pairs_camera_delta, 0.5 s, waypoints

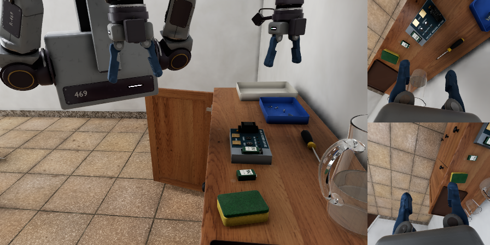R -92 -94 491, 4 91 40, 92 -20 35, 72. L 250 -157 645, 5 92 39, 93 -18 32, 72. Base. Camera 1209, -4 -91 -41

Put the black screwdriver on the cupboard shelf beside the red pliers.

R: position x=+0 y=+0 z=+0 | L: position x=+130 y=+75 z=+143 rotation rx=-20.4 ry=+24.8 rz=+7.4 | base forward=+0 left=+0 turn_left=+0.0
